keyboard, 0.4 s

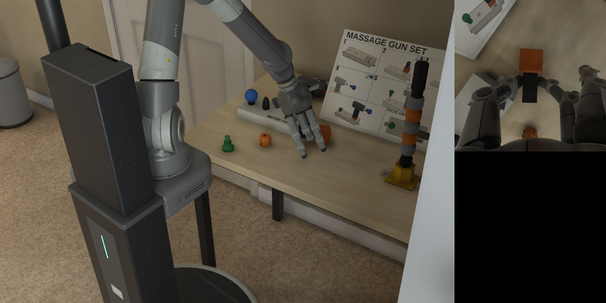R 199 948 1393, 37 93 -1, -4 0 -100, 23, tips 0 -25 175, 30 101 174, 0 22 178, -30 101 174. Base. Camera 992, -4 59 81, 100 6 0

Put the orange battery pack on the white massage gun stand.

> r21 w3 i2 e2 j8 x15
